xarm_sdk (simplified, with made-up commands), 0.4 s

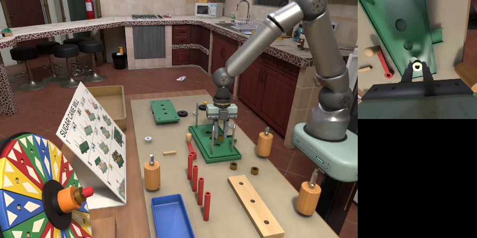R 493 -32 79, 1 12 -99, -98 18 1, 23. Base. Camera 848 803 592, -20 -87 -45, -98 22 1
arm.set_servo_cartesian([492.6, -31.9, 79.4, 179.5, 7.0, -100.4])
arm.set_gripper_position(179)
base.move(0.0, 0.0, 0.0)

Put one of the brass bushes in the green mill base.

arm.set_servo_cartesian([504.1, -30.8, 65.0, 179.9, 7.8, -105.7])
arm.set_gripper_position(0)
